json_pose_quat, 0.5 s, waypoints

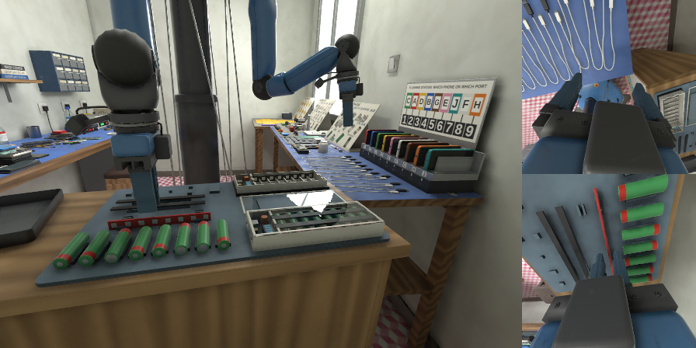R 507 -274 919, 0 0 -100, 95 -32 0, 18. L 380 360 1007, 13 6 -99, 65 -76 4, 94. Base. Camera 926 -296 1102, -81 48 -33, 51 86 1
{"right": {"position": [0.507, -0.274, 0.919], "rotation": [0.001, -0.812, -0.584, 0.001], "gripper": 0.018}, "left": {"position": [0.380, 0.360, 1.007], "rotation": [0.005, -0.935, -0.347, -0.073], "gripper": 0.094}, "base": [0.000, 0.000, 0.000]}

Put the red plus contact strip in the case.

{"right": {"position": [0.507, -0.271, 0.899], "rotation": [0.000, -0.811, -0.584, -0.002]}, "left": {"position": [0.379, 0.360, 1.008], "rotation": [0.007, -0.935, -0.346, -0.072]}}
